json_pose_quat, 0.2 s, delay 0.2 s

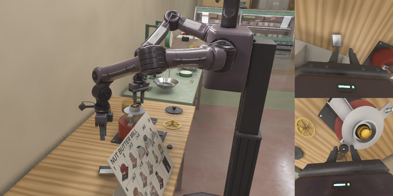R 495 -75 190, -1 0 -100, 62 78 0, 39. L 542 318 173, 0 0 -100, 25 -97 0, 30. Base. Camera 98 1282 780, 23 -90 -37, -97 -26 3
{"right": {"position": [0.495, -0.075, 0.190], "rotation": [0.002, -0.328, -0.945, 0.001], "gripper": 0.039}, "left": {"position": [0.542, 0.318, 0.173], "rotation": [0.001, 0.992, 0.128, -0.001], "gripper": 0.030}, "base": [0.000, 0.000, 0.000]}

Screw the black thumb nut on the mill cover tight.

{"right": {"position": [0.494, -0.075, 0.190], "rotation": [0.003, -0.328, -0.945, 0.002], "gripper": 0.024}, "left": {"position": [0.542, 0.319, 0.174]}}
